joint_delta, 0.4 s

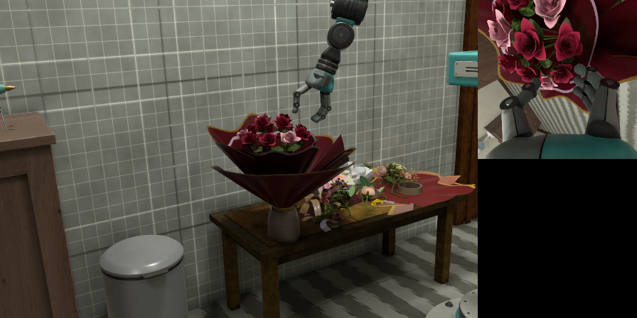R joints -52 60 101 -8 -6 163, 346 482 388, 15 41 -90, -31 -85 -44, 49, tips 0 -32 122, 19 30 123, 0 31 124, -19 31 123. Camera -714 1235 604, 86 -43 -25, -46 -89 -6

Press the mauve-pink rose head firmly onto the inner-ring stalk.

R491454496523553207501t500500500i500500500m500500500r500500500
